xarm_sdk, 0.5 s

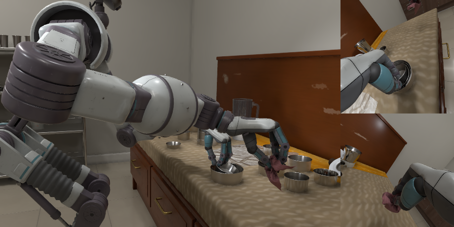R 689 -473 756, 47 -18 -86, 81 -31 51, 0, tips 19 39 152, 29 57 153, 6 58 153. L 638 -98 629, 3 -2 -100, -76 65 -3, 1, tips 21 -46 152, 29 -67 154, 6 -68 154. Base. Camera 278 -1213 1012, 14 98 -16, 99 -14 1
right.set_servo_cartesian([689.4, -472.8, 756.0, 149.6, 0.0, 69.1])
right.set_gripper_position(0)
right.move_thumb(18.9, 39.4, 152.2)
right.move_index(29.4, 57.3, 153.1)
right.move_middle(6.1, 58.3, 153.2)
left.set_servo_cartesian([638.5, -98.3, 629.2, -178.1, 0.1, -130.7])
left.set_gripper_position(6)
left.move_thumb(21.5, -46.2, 152.4)
left.move_index(29.2, -67.0, 154.0)
left.move_middle(6.1, -67.7, 154.4)
base.move(0.0, 0.0, 0.0)

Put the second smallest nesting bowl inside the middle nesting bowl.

right.set_servo_cartesian([689.4, -472.9, 755.9, 149.6, 0.1, 68.9])
right.move_thumb(24.5, 64.6, 143.5)
right.move_index(28.5, 42.3, 146.2)
right.move_middle(6.8, 51.6, 149.4)
left.set_servo_cartesian([638.5, -98.3, 629.3, -178.1, 0.1, -130.7])
left.set_gripper_position(86)
left.move_thumb(21.4, -41.0, 152.5)
left.move_index(28.2, -73.4, 154.2)
left.move_middle(6.2, -73.9, 154.5)
base.move(0.0, 0.1, 0.0)
